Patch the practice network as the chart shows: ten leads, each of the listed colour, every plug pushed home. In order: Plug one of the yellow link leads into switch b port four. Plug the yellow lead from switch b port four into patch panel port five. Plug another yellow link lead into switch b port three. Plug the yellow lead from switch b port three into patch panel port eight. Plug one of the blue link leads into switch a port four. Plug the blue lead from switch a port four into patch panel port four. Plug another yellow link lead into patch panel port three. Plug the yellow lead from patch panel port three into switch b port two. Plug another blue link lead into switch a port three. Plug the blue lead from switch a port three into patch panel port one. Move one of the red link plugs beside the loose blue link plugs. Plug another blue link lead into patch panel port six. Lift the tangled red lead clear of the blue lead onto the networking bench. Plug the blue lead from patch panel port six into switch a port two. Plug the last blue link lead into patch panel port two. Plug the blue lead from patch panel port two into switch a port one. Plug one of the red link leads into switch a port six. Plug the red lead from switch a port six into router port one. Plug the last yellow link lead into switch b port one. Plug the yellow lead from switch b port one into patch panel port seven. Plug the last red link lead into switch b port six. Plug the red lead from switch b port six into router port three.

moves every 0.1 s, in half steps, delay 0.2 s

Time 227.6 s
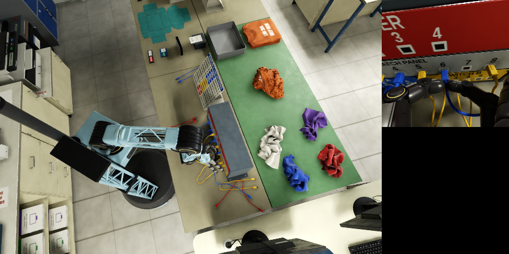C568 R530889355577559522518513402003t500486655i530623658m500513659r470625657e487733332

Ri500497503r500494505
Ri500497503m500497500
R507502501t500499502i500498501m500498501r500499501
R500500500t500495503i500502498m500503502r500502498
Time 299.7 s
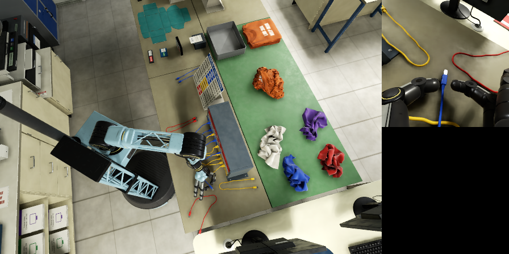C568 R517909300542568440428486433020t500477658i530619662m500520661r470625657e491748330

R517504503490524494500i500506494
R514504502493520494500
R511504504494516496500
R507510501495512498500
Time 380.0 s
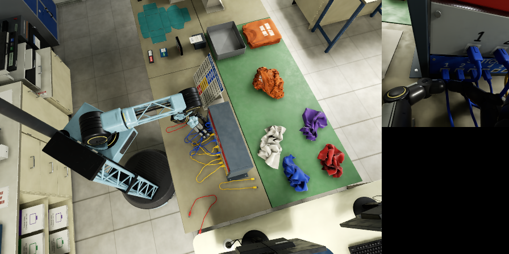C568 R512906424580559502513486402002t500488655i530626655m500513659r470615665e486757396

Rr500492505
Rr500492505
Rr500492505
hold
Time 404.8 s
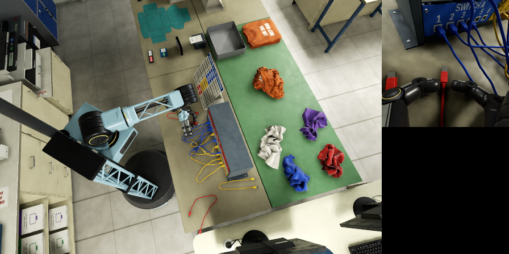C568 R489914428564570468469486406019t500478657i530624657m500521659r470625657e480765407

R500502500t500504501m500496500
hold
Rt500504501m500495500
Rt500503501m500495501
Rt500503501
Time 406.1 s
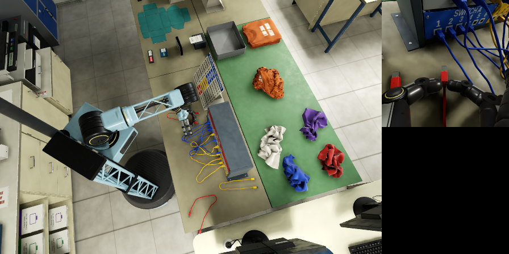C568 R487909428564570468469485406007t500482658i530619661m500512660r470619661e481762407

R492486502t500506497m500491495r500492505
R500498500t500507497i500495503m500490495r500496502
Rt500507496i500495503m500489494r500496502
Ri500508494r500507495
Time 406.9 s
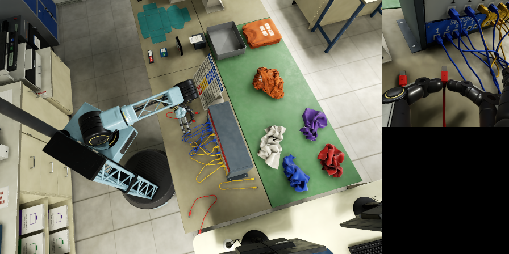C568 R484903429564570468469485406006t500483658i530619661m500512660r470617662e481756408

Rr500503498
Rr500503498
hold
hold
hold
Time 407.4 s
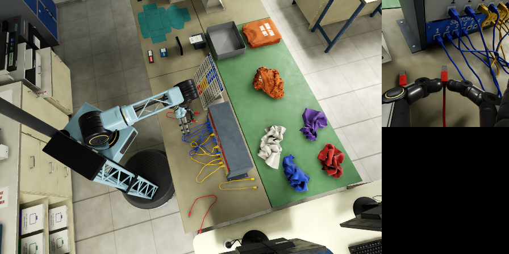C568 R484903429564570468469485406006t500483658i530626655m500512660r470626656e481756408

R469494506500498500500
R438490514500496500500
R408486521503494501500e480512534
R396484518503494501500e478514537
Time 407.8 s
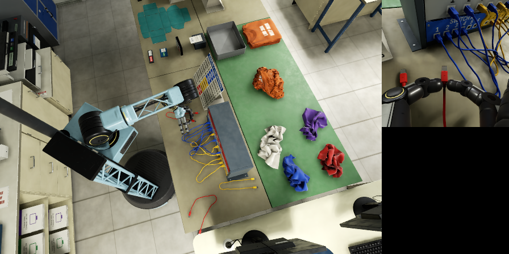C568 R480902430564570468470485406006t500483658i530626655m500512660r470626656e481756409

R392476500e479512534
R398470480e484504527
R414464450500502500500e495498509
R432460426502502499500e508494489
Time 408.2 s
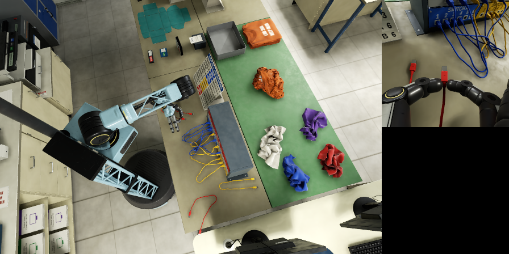C568 R460898432564571472473487405006t500483658i530626656m500512660r470626656e477758416

R460456406
R484456397502500499500
R518458397500494500500
R541462399501488502500e536448436
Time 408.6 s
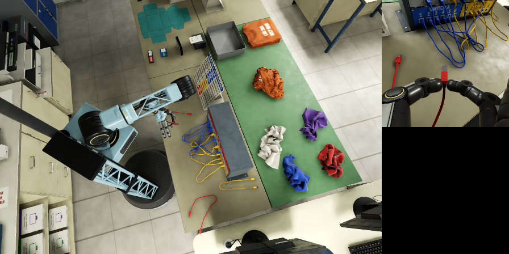C568 R447889414565571473473489405006t500483658i530626656m500512660r470626656e479755413

R557464405501484502500e536442430
R562466407501484502500
R566466409500484500500
R573466415500482500500
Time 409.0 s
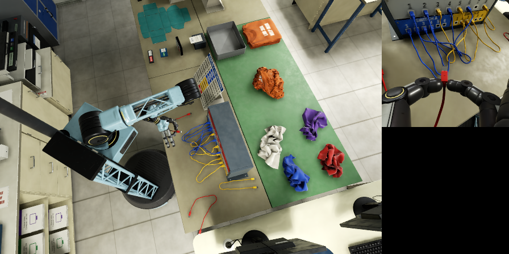C568 R456882396566572480482489402006t500483658i530626656m500512660r470626656e484747403

R586476439501480502500
R600486464503478501500
R610502486502478499500
R613514495502476499500
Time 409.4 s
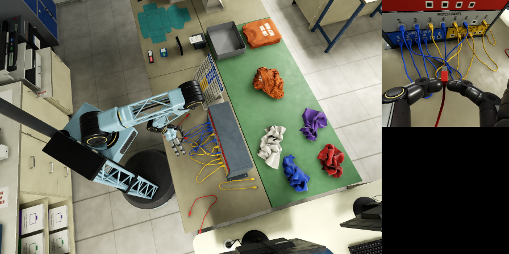C568 R475877381568573491497490401006t500483658i530626656m500512660r470626656e489729387

R613526500501476502500
R608536500501476502500
R596554501503482501500
R579572503503486501500
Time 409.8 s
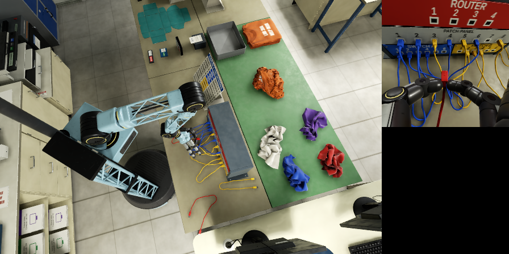C568 R498881381568573503514491401006t500483658i530626656m500512660r470626656e491723379

R556590507
R540594505501496502500
R534574497
R534544488
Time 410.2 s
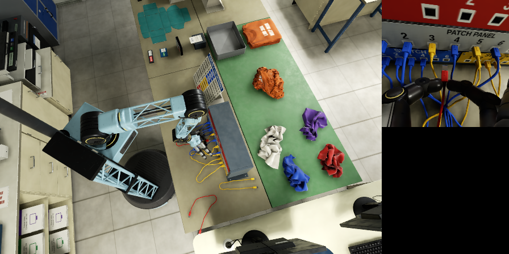C568 R511898382568573508520492402006t500483658i530626656m500512660r470626656e493736376

R524518491
R510508498
hold
hold
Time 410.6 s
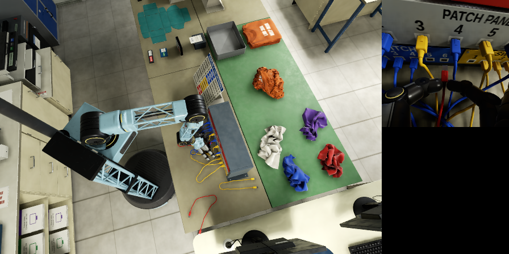C568 R516904380568573508520491402006t500483658i530628654m500512660r470626656e493741374

R508502503502500508500
R513502505504502514500
R516502506505502515500
R513500505504500514500
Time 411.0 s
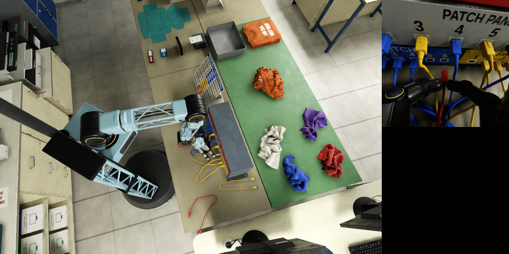C568 R517904381565576507519493402006t500483658i530628654m500512660r470626656e493739374

R511500504502498510500
hold
hold
R510504502
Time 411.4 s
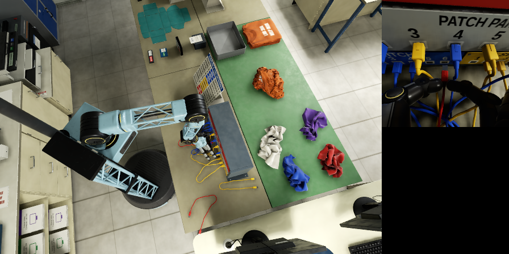C568 R518904381561579507517495402006t500483658i530629653m500512660r470626656e493736372

R512504503502496504500
R514504502
R515502504
R515502504
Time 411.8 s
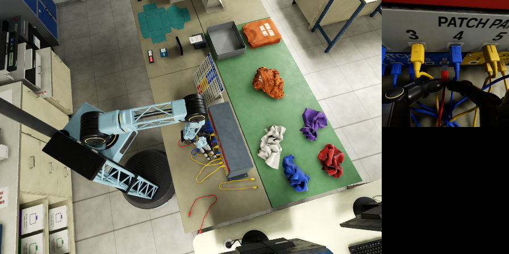C568 R519904381561579507517495402006t500483658i530630652m500512660r470626656e493735372

R513502505503494501500
hold
hold
R500502500
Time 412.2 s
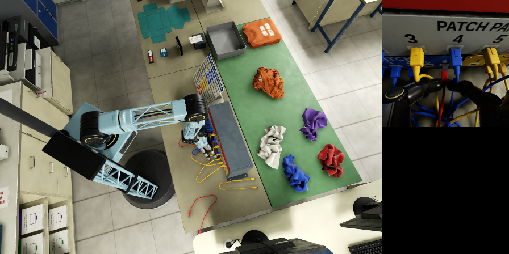C568 R520904381561579506516496401006t500483658i530630651m500512660r470626656e493736372

R490500498
R491500500
R498502501502494504500
hold
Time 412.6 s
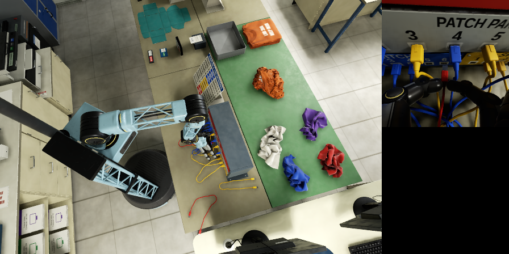C568 R518904381561579507517496402006t500483658i530630652m500512660r470626656e493736372

R503502501502496504500
hold
hold
R508502503
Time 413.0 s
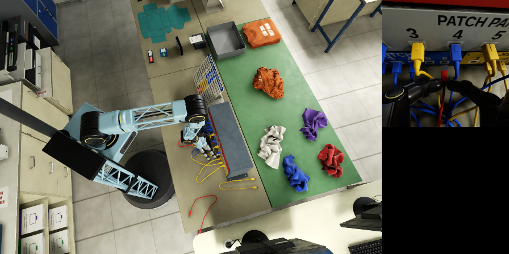C568 R518904381560579507518496402006t500483658i530630652m500512660r470626656e493735372

R511504504
R513504505
R513504505
R513502505503494501500
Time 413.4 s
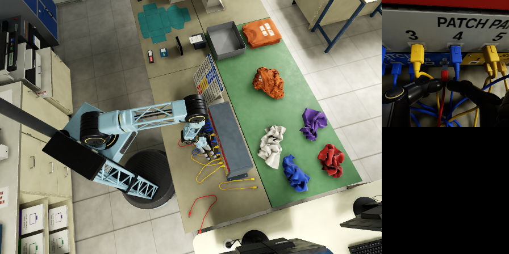C568 R519904381561579507517496402006t500483658i530630652m500512660r470626656e493735372

R513502505503494501500
hold
hold
hold
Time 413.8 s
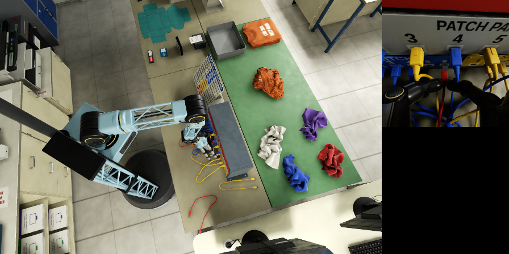C568 R520904381561579507516496401006t500483658i530631651m500512660r470626656e493736372

R504502503
R498502501
R499502503
R502502504500494504500
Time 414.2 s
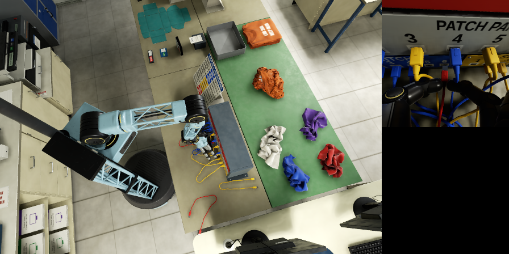C568 R519904381561579507516496401006t500483658i530631651m500512660r470626656e493736371

R505502506
R510502506
R512502506
R512502506503494501500
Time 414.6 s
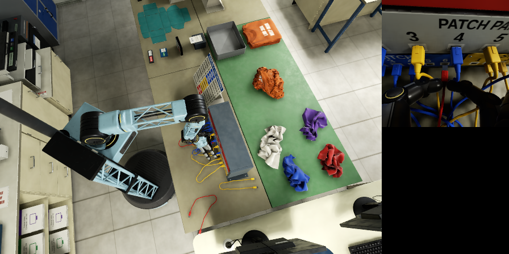C568 R519904382561579507517496402006t500483658i530631651m500512660r470626656e493736372

R512502506
hold
hold
hold
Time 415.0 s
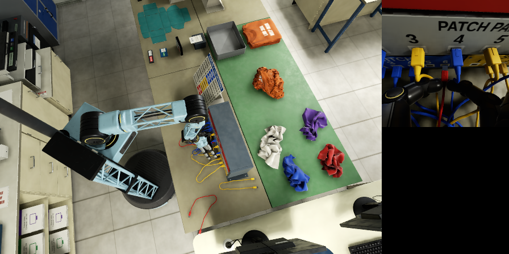C568 R520904382561579507516496401006t500483658i530631651m500512660r470626656e493736372

R512504506503492496500
R513504505504492489500
R514506507504492485500
R517504508504492485500
R519506507504492485500
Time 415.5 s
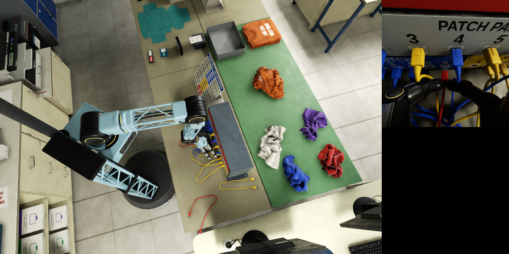C568 R520904382566575508516496401006t500483658i530631651m500512660r470626656e494740371

R519506507504492485500
hold
hold
hold
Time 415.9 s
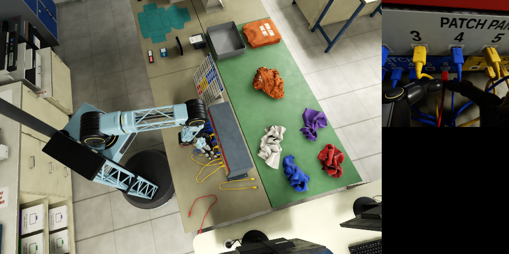C568 R521905382573568510517496402006t500482658i530631650m500512660r470626656e494745370

hold
R508500503499496507500
R499498498499496516500
R487498495497496521500
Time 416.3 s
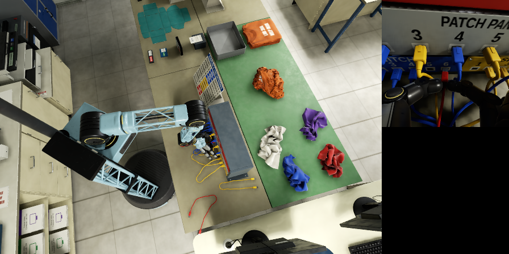C568 R521905382573567510517496402006t500482658i530631651m500512660r470626656e494746370

R479496492498496523500e499456498
R480496494497496521500e499456498
R482498495498496519500e499466494
Re500478496
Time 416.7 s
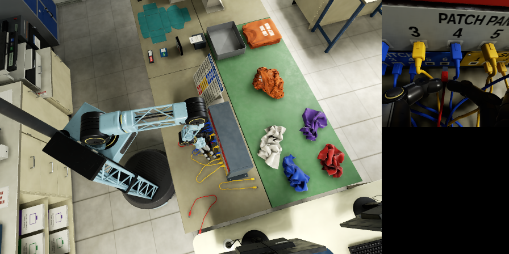C568 R517904381564576509518496402006t500482658i530628654m500512660r470626656e494738371

R495500498
hold
R500500500501500502500
R500500500
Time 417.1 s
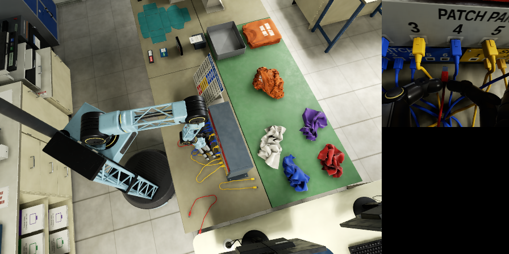C568 R516904381560579509519496402006t500482658i530627655m500512660r470626656e494736370

hold
hold
hold
R500502500
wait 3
R504502500502498495500
R507502501504496489500
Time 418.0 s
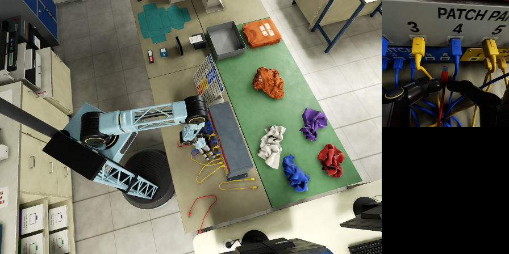C568 R516904381560580509519497402006t500482658i530627655m500512660r470626656e494736370

R510504502504496485500
R512502501505496482500
R512502501506494484500
R510500502506494488500
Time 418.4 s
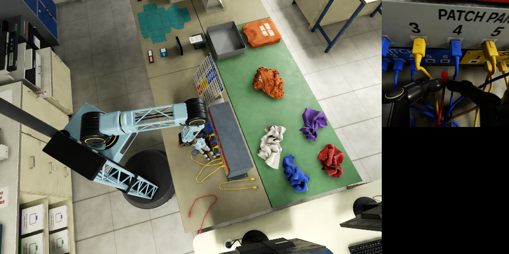C568 R518905381567573512521497402006t500482658i530627655m500512660r470626656e494741369

hold
R504500503501498497500
hold
hold
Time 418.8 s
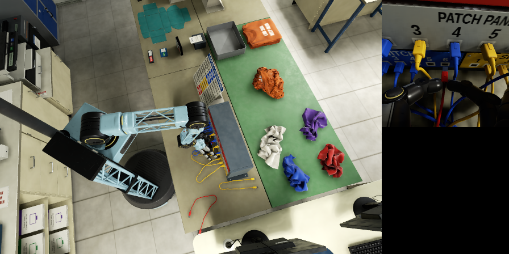C568 R519904381571569515522498403006t500482658i530627655m500512660r470626656e494744367

R507500501
R509500500497498499500
R510500502
R511500504
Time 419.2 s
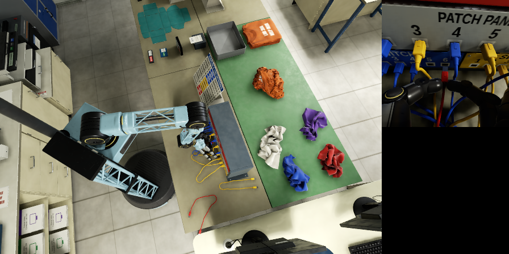C568 R519904381571569515522498402006t500482658i530627655m500512660r470626656e494744367

R512500503500496500500
R512500503
hold
hold
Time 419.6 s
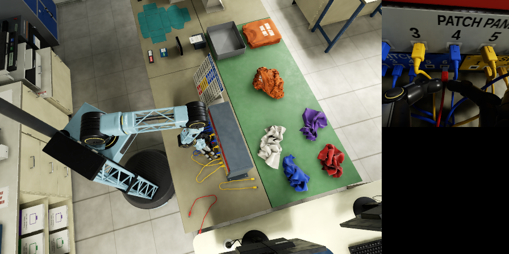C568 R520904381572568514521498402006t500482658i530628654m500512660r470626656e494745367

hold
R513502505499494494500
R519502507502494486500
R525504506503494483500
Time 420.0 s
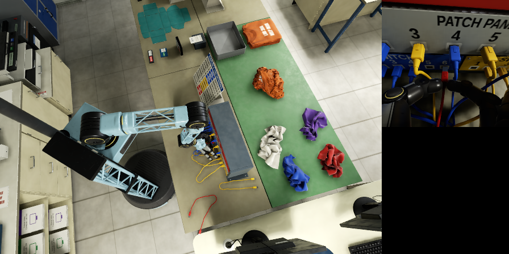C568 R520904381572568514521498402006t500482658i530628654m500512660r470626656e494745367

R529506506503496488500
R533504504501496493500
R536504505
hold
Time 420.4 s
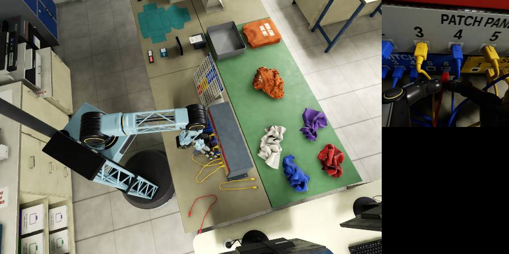C568 R521905382578560516522498402007t500481657i530629653m500512658r470626656e494751367

hold
R512500497497498508500
R494498492495498513500
R479498488495496518500
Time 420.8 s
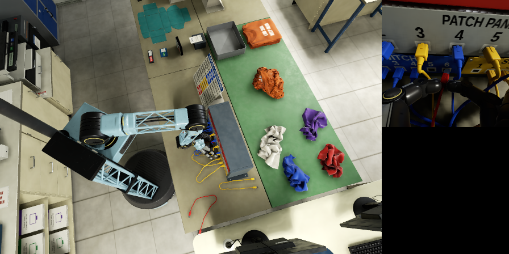C568 R521905382578560516522498402007t500481657i530629653m500511658r470626656e494751367

R469498490495496518500
R478498495
R491500500
hold
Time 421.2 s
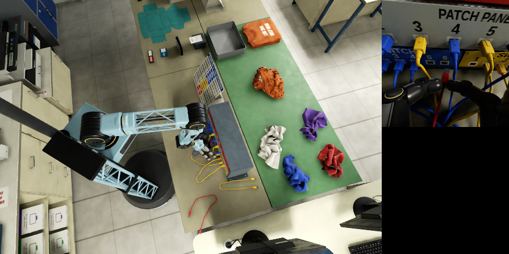C568 R517905380572567515522497403007t500482658i530627655m500512660r470626656e494747367

hold
hold
hold
R502500499505496496500
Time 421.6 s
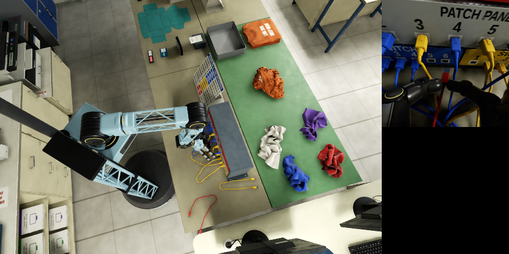C568 R516905380572568515523497403007t500482658i530627655m500512660r470626656e494746367

R503502501507492492500
R504502500511492490500
R505502502510492489500
R504504503510492489500
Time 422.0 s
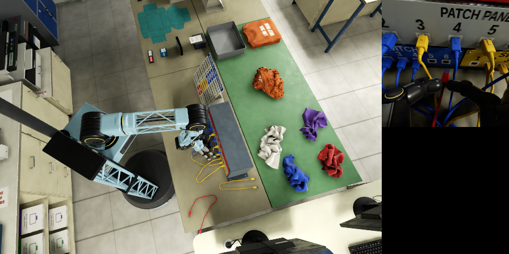C568 R517905381574564520527500404007t500482658i530627655m500512660r470626656e495748364

R506502504509492491500
R511502504508496494500
R515502504
R513502505502498499500
